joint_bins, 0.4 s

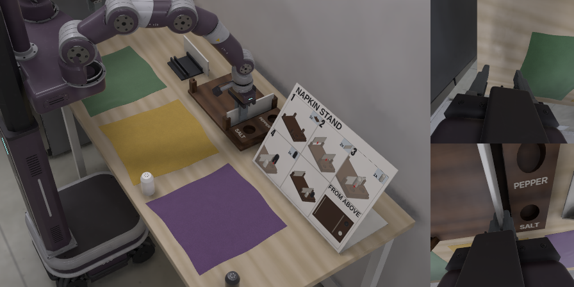R joints 21 58 26 59 -1 36 -21, 513 -366 49, 0 -1 -100, 0 -100 1, 10. L joints 30 17 36 117 -1 10 -29, 300 327 144, 0 0 -100, 0 -100 0, 56. Torso joints 785. Base. Camera -323 -1549 1404, 37 59 -72, 85 -53 0

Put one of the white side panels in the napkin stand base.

127 130 126 126 126 132 131 78 128 128 128 128 128 128 128 152 128 128 128 128
